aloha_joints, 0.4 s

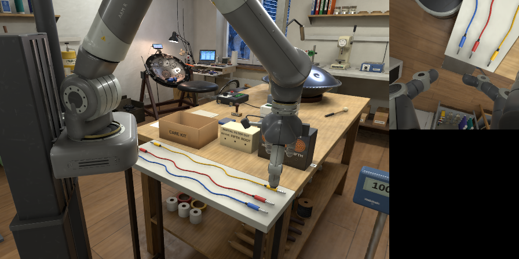R joints 30 26 13 113 -22 50 -81, 524 -160 147, 0 0 -100, 55 83 0, 46, tips 0 -43 169, 30 125 157, 0 26 160, -30 125 157. Torso joints 830. Base. Camera 172 -726 522, 20 91 -36, 98 -22 0
[0.527, 0.445, 0.234, 1.974, -0.381, 0.864, -1.413, 0.30, 0.000, -0.043, 0.169, 0.030, 0.125, 0.157, 0.000, 0.026, 0.160, -0.030, 0.125, 0.157, 0.830, 0.000, 0.000, 0.000]

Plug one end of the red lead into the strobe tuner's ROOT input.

[0.361, 0.523, 0.200, 2.009, -0.353, 0.722, -1.084, 0.17, 0.000, -0.029, 0.158, 0.030, 0.125, 0.157, 0.000, 0.021, 0.160, -0.030, 0.125, 0.157, 0.830, 0.000, 0.000, 0.000]
